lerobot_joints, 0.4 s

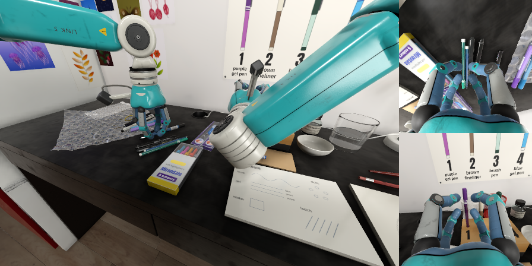R joints 90 12 -117 88 7 -109 -85, 573 -77 149, 96 -25 10, -8 -64 -76, 30, tips 0 -22 123, 22 0 123, 0 22 123, -22 0 123. L joints 74 44 -74 90 -98 83 147, 492 179 59, -1 0 -100, 5 100 0, 20, tips 0 17 123, 17 0 123, 0 -17 123, -17 0 123. Torso joints 386. Camera 167 12 252, 86 11 -50, 12 -99 0
{"right_j1.pos": 90.3, "right_j2.pos": 12.4, "right_j3.pos": -117.5, "right_j4.pos": 88.0, "right_j5.pos": 6.6, "right_j6.pos": -108.6, "right_j7.pos": -85.2, "right_grip.pos": 24, "right_thumb_x.pos": 0.0, "right_thumb_y.pos": -21.7, "right_thumb_z.pos": 123.1, "right_index_x.pos": 22.1, "right_index_y.pos": 0.0, "right_index_z.pos": 123.1, "right_middle_x.pos": 0.0, "right_middle_y.pos": 22.0, "right_middle_z.pos": 123.1, "right_ring_x.pos": -21.9, "right_ring_y.pos": 0.0, "right_ring_z.pos": 122.7, "left_j1.pos": 73.5, "left_j2.pos": 44.3, "left_j3.pos": -73.6, "left_j4.pos": 90.4, "left_j5.pos": -98.0, "left_j6.pos": 82.7, "left_j7.pos": 147.4, "left_grip.pos": 16, "left_thumb_x.pos": 0.0, "left_thumb_y.pos": 17.0, "left_thumb_z.pos": 123.2, "left_index_x.pos": 16.6, "left_index_y.pos": 0.0, "left_index_z.pos": 122.8, "left_middle_x.pos": 0.0, "left_middle_y.pos": -16.7, "left_middle_z.pos": 122.9, "left_ring_x.pos": -17.0, "left_ring_y.pos": 0.0, "left_ring_z.pos": 122.9, "t1.pos": 385.9}

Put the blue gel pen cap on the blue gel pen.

{"right_j1.pos": 83.8, "right_j2.pos": 18.8, "right_j3.pos": -102.7, "right_j4.pos": 97.8, "right_j5.pos": 4.4, "right_j6.pos": -108.7, "right_j7.pos": -64.2, "right_grip.pos": 24, "right_thumb_x.pos": 0.0, "right_thumb_y.pos": -21.2, "right_thumb_z.pos": 122.4, "right_index_x.pos": 22.9, "right_index_y.pos": 0.0, "right_index_z.pos": 123.0, "right_middle_x.pos": 0.0, "right_middle_y.pos": 22.1, "right_middle_z.pos": 123.1, "right_ring_x.pos": -21.3, "right_ring_y.pos": 0.0, "right_ring_z.pos": 122.7, "left_j1.pos": 73.5, "left_j2.pos": 44.3, "left_j3.pos": -73.6, "left_j4.pos": 90.4, "left_j5.pos": -98.0, "left_j6.pos": 82.7, "left_j7.pos": 147.4, "left_grip.pos": 16, "left_thumb_x.pos": 0.0, "left_thumb_y.pos": 17.1, "left_thumb_z.pos": 123.2, "left_index_x.pos": 16.6, "left_index_y.pos": 0.0, "left_index_z.pos": 122.7, "left_middle_x.pos": 0.0, "left_middle_y.pos": -17.1, "left_middle_z.pos": 123.0, "left_ring_x.pos": -17.0, "left_ring_y.pos": 0.0, "left_ring_z.pos": 122.6, "t1.pos": 385.9}
